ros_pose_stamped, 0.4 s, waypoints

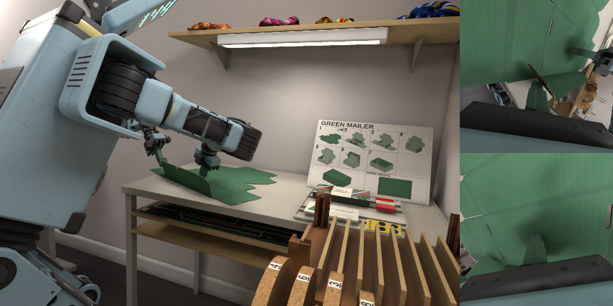R 532 16 15, 4 34 -94, -8 -94 -34, 0. L 466 198 52, -8 -67 -74, -7 -74 67, 0. Base. Camera -254 -874 335, 72 68 -17, 69 -72 5
right_pose: {position: {x: 0.5315, y: 0.0163, z: 0.0151}, orientation: {x: -0.984, y: 0.043, z: -0.014, w: 0.173}}
right_gripper: {position: 0.0000}
left_pose: {position: {x: 0.4660, y: 0.1978, z: 0.0516}, orientation: {x: 0.932, y: -0.045, z: -0.025, w: 0.360}}
left_gripper: {position: 0.0000}
base: {forward: 0.0000, left: 0.0000, turn_left: 0.000}

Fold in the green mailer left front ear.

right_pose: {position: {x: 0.5294, y: 0.0169, z: 0.0022}, orientation: {x: -0.984, y: 0.043, z: -0.008, w: 0.170}}
left_pose: {position: {x: 0.4889, y: 0.1304, z: 0.0463}, orientation: {x: 0.961, y: -0.044, z: -0.018, w: 0.274}}
base: {forward: 0.0001, left: -0.0001, turn_left: 0.000}
